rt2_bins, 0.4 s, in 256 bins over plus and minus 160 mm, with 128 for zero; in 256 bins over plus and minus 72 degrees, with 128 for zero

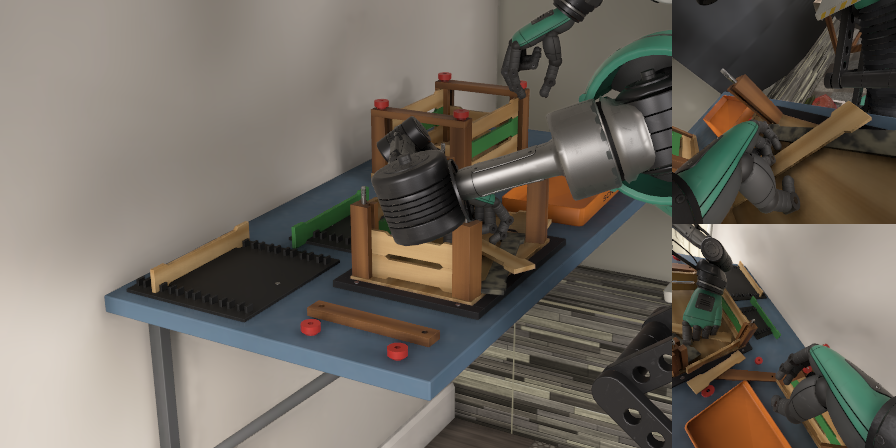R 435 -292 215, -1 0 -100, 90 43 -1, 22, tips 15 28 124, 24 65 126, 6 66 126, -10 40 66, -22 39 59. L 416 -46 13, -7 -3 -100, 54 84 -6, 26, tips 16 -18 106, 16 -75 108, 6 -44 74, -10 -40 66, -22 -40 59. Base. Camera -284 1435 667, 51 -79 -35, -84 -54 -3

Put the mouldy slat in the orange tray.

0 128 128 128 128 128 128 196 128 128 128 128 128 128 128 128 128 128 128 128 128 128 128 128 128 128 128 128 128 210 128 126 128 128 133 128 128 128 128 128 128 128 128 128 128 128 128 128
